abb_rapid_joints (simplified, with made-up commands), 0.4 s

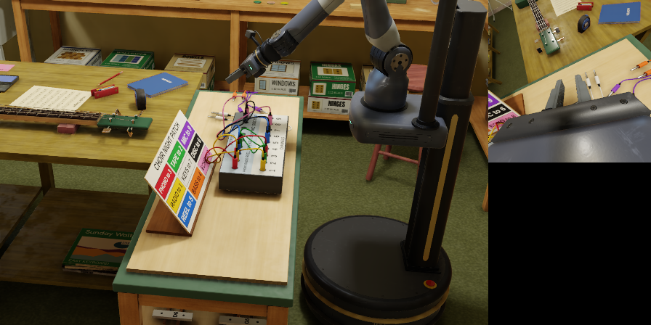R joints -23 31 101 -82 27 -75, 585 119 201, 75 -16 -64, -20 -98 1, 24. Torso joints 529. Base. Camera 364 2072 998, 8 -87 -49, -99 -10 2
MoveAbsJ [-23.5,30.9,101.2,-82.1,26.7,-74.7], v10, fine, tool0;
g_MoveTo 24.1;
Set_torso [529.5];
Set_base [0.0,0.0,0.0];

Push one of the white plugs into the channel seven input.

MoveAbsJ [-23.5,30.9,101.1,-82.0,26.8,-74.7], v200, fine, tool0;
Set_base [-0.5,-61.3,-0.1];
